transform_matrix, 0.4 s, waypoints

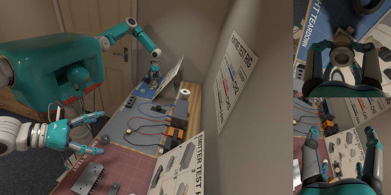R 464 -223 312, 60 72 -34, 79 -60 12, 126, tips 0 -73 123, 72 0 123, 0 72 123, -72 0 123. L 278 614 86, -1 -1 -100, 1 100 -1, 53, tips 0 34 123, 34 0 123, 0 -33 123, -32 0 123. Base. Camera 722 -418 664, -36 73 -58, 88 47 5
right matrix: 0.122 0.792 0.598 0.464 0.341 -0.599 0.724 -0.223 0.932 0.116 -0.343 0.312; gripper: 0.126; thumb: 0.000 -0.073 0.123; index: 0.072 0.000 0.123; middle: 0.000 0.072 0.123; ring: -0.072 0.000 0.123
left matrix: -1.000 0.014 -0.007 0.278 0.014 1.000 -0.007 0.614 0.007 -0.007 -1.000 0.086; gripper: 0.053; thumb: 0.000 0.034 0.123; index: 0.034 0.000 0.123; middle: 0.000 -0.033 0.123; ring: -0.032 0.000 0.123
base: 0.000 0.000 0.000

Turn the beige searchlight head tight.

right matrix: 0.123 0.792 0.598 0.465 0.341 -0.599 0.724 -0.223 0.932 0.115 -0.344 0.311
left matrix: -0.621 0.784 -0.009 0.279 0.784 0.621 -0.012 0.615 -0.004 -0.015 -1.000 0.087; gripper: 0.038; thumb: 0.000 0.019 0.119; index: 0.014 0.000 0.116; middle: 0.000 -0.014 0.116; ring: -0.015 0.000 0.117
base: 0.001 0.000 0.000
